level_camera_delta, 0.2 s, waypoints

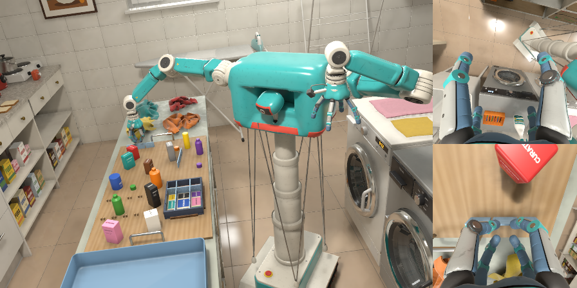R -540 926 1864, -1 100 -1, -74 0 67, 27, tips 0 -20 123, 21 0 123, 0 20 123, -20 0 123. L 324 574 1155, 0 100 0, -86 0 52, 126, tips 0 73 123, 73 0 123, 0 -73 123, -73 0 123. Base. Camera 996, -6 47 88, 99 12 0

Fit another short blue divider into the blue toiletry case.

R499519498500500500492t500505500i496500500m500496500r505500500 L500501500 B501500499
